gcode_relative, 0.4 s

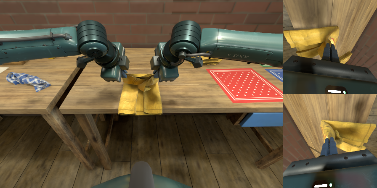R 523 -57 935, 58 19 -80, -79 -12 -60, 4. L 521 67 937, 58 -19 -79, 79 -11 60, 4. Base. Head 0 42. Camera 113 0 1201, 74 0 -67, 0 -100 0

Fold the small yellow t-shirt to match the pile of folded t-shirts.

T1 G91 G1 X-27.4 Y0.8 Z-30.8 A-0.2 B-4.9 C-0.8 S1.3
T2 G91 G1 X-27.4 Y0.3 Z-31.2 A0.2 B-5.0 C0.9 S1.8
